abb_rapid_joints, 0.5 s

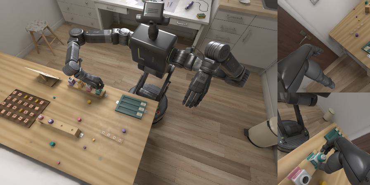R joints 106 55 -95 96 131 -83 -80, 435 -214 97, 0 0 -100, -48 88 0, 32, tips 15 23 124, 23 71 126, 6 70 125, -10 40 66, -22 39 60. L joints 154 79 -90 118 101 -103 40, 349 352 335, 0 0 -100, -100 0 0, 96, tips 15 12 123, 21 -106 124, 4 -106 125, -13 -107 122, -28 -104 102. Torso joints 191. Base. Camera 793 308 901, -48 -25 -84, -50 87 2
T_ROB_R: MoveAbsJ [106.4,55.1,-95.5,95.9,131.0,-83.1,-80.1], vmax, fine, tool0;
T_ROB_R: g_MoveTo 32.5;
T_ROB_R: Set_thumb [15.3,22.9,124.4];
T_ROB_R: Set_index [23.3,70.5,125.8];
T_ROB_R: Set_middle [6.2,70.1,125.3];
T_ROB_R: Set_ring [-10.2,40.0,66.0];
T_ROB_R: Set_little [-21.6,38.6,59.6];
T_ROB_L: MoveAbsJ [153.7,79.2,-90.5,118.3,101.3,-103.4,40.4], vmax, fine, tool0;
T_ROB_L: g_MoveTo 96.0;
T_ROB_L: Set_thumb [15.1,12.0,123.1];
T_ROB_L: Set_index [21.1,-105.7,124.2];
T_ROB_L: Set_middle [4.0,-106.2,125.3];
T_ROB_L: Set_ring [-12.5,-106.9,121.5];
T_ROB_L: Set_little [-28.1,-104.4,102.2];
Set_torso [191.2];
Set_base [0.0,0.0,0.0];

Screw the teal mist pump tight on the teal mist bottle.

T_ROB_R: MoveAbsJ [106.0,53.9,-95.0,94.5,131.1,-85.5,-83.1], vmax, fine, tool0;
T_ROB_R: g_MoveTo 20.6;
T_ROB_R: Set_thumb [15.4,25.8,124.6];
T_ROB_R: Set_index [23.4,63.0,125.0];
T_ROB_R: Set_middle [6.2,60.3,125.4];
T_ROB_R: Set_ring [-10.3,39.9,66.0];
T_ROB_R: Set_little [-21.1,39.1,59.3];
Set_base [0.0,-0.1,0.0];
